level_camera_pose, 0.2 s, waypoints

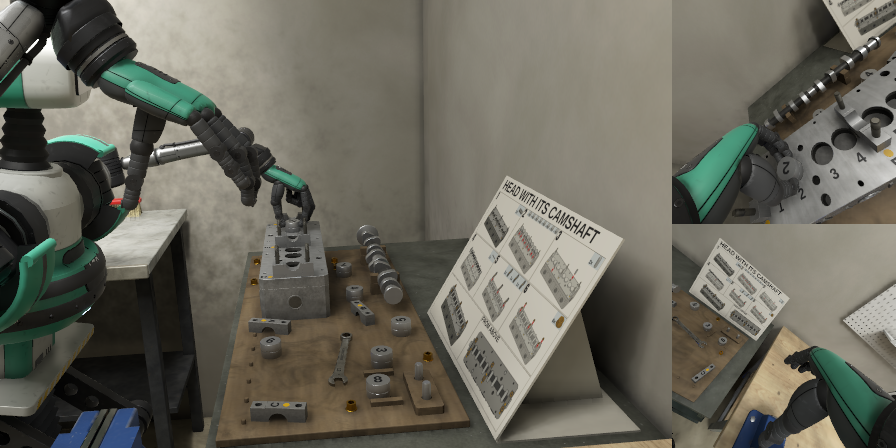R -152 127 615, 1 100 0, 100 -1 7, 96, tips 15 -12 123, 21 106 124, 4 106 125, -13 107 122, -28 104 102. L -118 370 1434, 0 100 -1, -100 0 -6, 28, tips 16 -23 125, 24 -66 126, 6 -66 125, -11 -43 56, -22 -42 51. Base. Camera 1341, -1 26 97, 100 5 0
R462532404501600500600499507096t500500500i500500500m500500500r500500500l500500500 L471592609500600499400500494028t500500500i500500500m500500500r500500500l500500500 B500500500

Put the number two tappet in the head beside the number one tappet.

L471593609500600500401500486013t502484497i499509498m500505498
